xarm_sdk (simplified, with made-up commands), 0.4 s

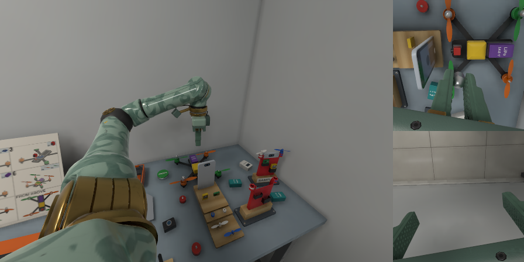R 398 -380 137, 0 0 -100, 0 100 0, 110. L 400 487 219, 0 0 -100, 44 90 -1, 14. Base. Head 60 26. Camera 157 79 502, 45 78 -44, 86 -50 0
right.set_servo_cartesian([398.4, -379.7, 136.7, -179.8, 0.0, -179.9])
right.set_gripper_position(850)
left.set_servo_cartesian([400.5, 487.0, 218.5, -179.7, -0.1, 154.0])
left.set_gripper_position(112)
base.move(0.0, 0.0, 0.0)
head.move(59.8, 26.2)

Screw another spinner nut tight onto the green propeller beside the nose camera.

right.set_servo_cartesian([398.0, -379.5, 136.8, -179.8, 0.0, -179.9])
left.set_servo_cartesian([400.0, 487.1, 218.6, -179.7, 0.0, 154.0])
left.set_gripper_position(0)
base.move(20.6, -11.9, -6.2)
